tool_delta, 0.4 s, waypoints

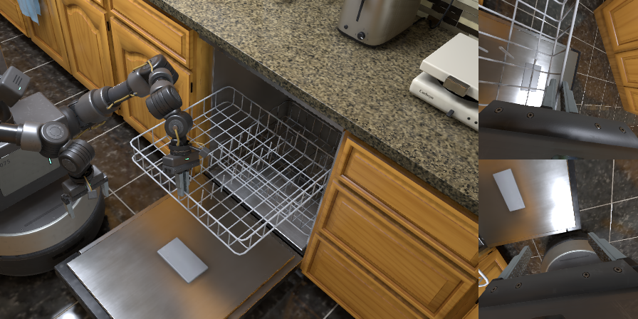R -367 1194 894, 0 100 0, -70 0 -71, 110. L -82 1151 924, 9 86 -51, -66 -33 -67, 10. Camera 1570, 6 73 68, 100 -8 0

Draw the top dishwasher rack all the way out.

R500502500500500500500 L501502503496499498537
